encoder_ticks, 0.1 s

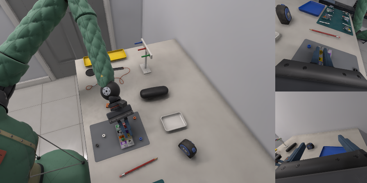R joints 31 36 10 122 -112 70 1, 753 -376 235, 82 56 -15, 55 -83 -11, 110. L joints -52 139 41 132 -18 -4 -62, 622 15 44, 27 -80 -53, -95 -31 0, 13. Torso joints 485. Camera 632 -257 710, 8 60 -80, 99 -14 -1
2404,2463,2162,3440,774,2843,2058,110,1457,3630,2511,3548,1845,2000,1347,13,485

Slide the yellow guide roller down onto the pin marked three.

2404,2463,2162,3440,774,2843,2058,110,1454,3629,2512,3546,1844,2001,1346,0,485
